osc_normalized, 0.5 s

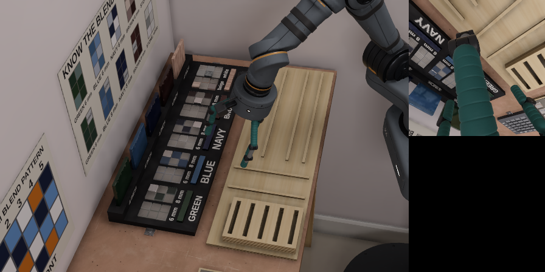R 535 -10 139, 27 -8 -96, -92 26 -28, 128. Base. Camera 562 1156 1309, 3 -71 -70, -100 2 -6

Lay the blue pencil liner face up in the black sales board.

[-0.065, 0.020, 0.026, 0.000, 0.000, 0.000, -1.00, 0.000, 0.000, 0.000]
